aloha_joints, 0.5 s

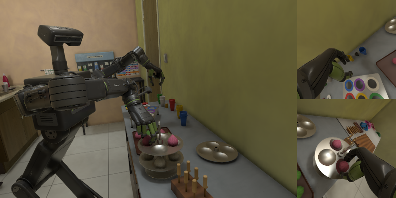R joints 104 30 -102 114 68 -101 122, 467 -130 142, 0 0 -100, 77 -64 0, 43, tips 15 18 125, 24 76 125, 6 76 125, -10 41 66, -22 39 60. L joints 138 77 -112 122 79 -88 61, 420 358 271, 0 0 -100, -94 -34 0, 32, tips 15 -23 124, 24 -70 125, 6 -70 125, -10 -40 66, -22 -39 60. Torso joints 410. Base. Camera 645 -784 479, -23 94 -25, 97 22 -7
[2.411, 1.344, -1.954, 2.125, 1.378, -1.543, 1.070, 0.33, 0.015, -0.023, 0.124, 0.024, -0.070, 0.125, 0.006, -0.070, 0.125, -0.010, -0.040, 0.066, -0.022, -0.039, 0.060, 1.813, 0.521, -1.784, 1.998, 1.180, -1.757, 2.127, 0.45, 0.015, 0.018, 0.125, 0.024, 0.076, 0.125, 0.006, 0.076, 0.125, -0.010, 0.041, 0.066, -0.022, 0.039, 0.060, 0.410, 0.000, 0.000, 0.000]

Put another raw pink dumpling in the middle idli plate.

[2.410, 1.344, -1.954, 2.126, 1.377, -1.542, 1.070, 0.33, 0.015, -0.023, 0.124, 0.024, -0.070, 0.125, 0.006, -0.070, 0.125, -0.010, -0.040, 0.066, -0.022, -0.039, 0.060, 1.883, 0.529, -1.706, 2.078, 1.236, -1.755, 2.008, 0.52, 0.015, 0.014, 0.125, 0.024, 0.079, 0.125, 0.006, 0.080, 0.125, -0.010, 0.041, 0.066, -0.022, 0.039, 0.060, 0.411, 0.000, 0.000, 0.000]
